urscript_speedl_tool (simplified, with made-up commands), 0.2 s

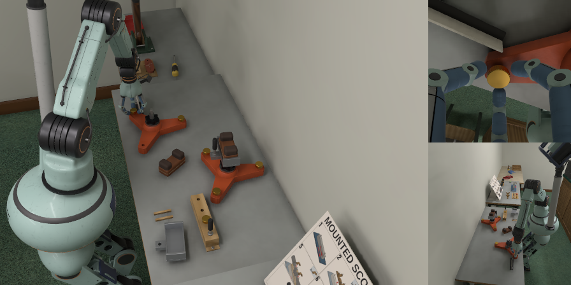R -319 1180 1512, 0 100 0, 19 0 -98, 34, tips 0 -26 146, 21 12 146, -22 12 146. Base. Camera 1237, 1 67 74, 100 -1 0

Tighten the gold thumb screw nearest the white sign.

speedl(in_tool([0.000, 0.000, -0.008, 0.00, 0.00, -0.93]), a=5)
rq_move(186)
set_thumb([0.000, 0.000, 0.000])
set_index([0.000, 0.000, 0.000])
set_middle([0.000, 0.000, 0.000])
set_base([0.000, 0.000, 0.00])
